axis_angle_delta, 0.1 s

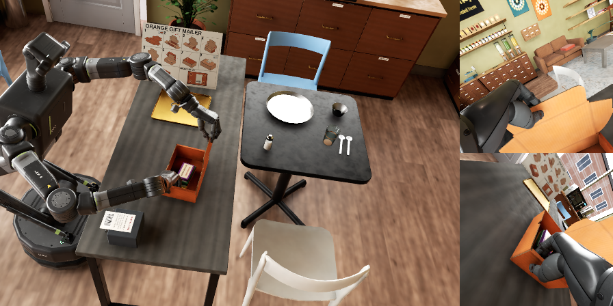R 623 -118 52, 21 14 -97, -3 99 14, 4, tips 15 36 124, 21 55 125, 4 56 125, -13 56 121, -28 57 109. L 752 11 268, 31 -27 -91, -95 0 -32, 0, tips 16 -37 124, 22 -50 125, 5 -50 123, -13 -48 122, -28 -51 109. Base. Camera 887 -1056 1385, -3 67 -74, 97 19 13

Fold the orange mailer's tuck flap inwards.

right position: 0.0 0.1 0.0; rotation: 0.39 0.04 -0.92 0.3; gripper: 0.0; thumb: 0.3 3.0 -1.4; index: -0.1 -1.6 -0.7; middle: 0.0 -0.6 -0.4; ring: 0.1 -0.4 -0.2; little: 0.1 -0.3 0.0
left position: -0.3 0.1 -0.1; rotation: 0.02 -1.00 0.05 11.0; thumb: 0.3 -3.1 -1.5; index: -0.3 1.6 -0.7; middle: 0.0 0.4 -0.2; ring: 0.1 0.5 -0.2; little: 0.0 0.1 0.0
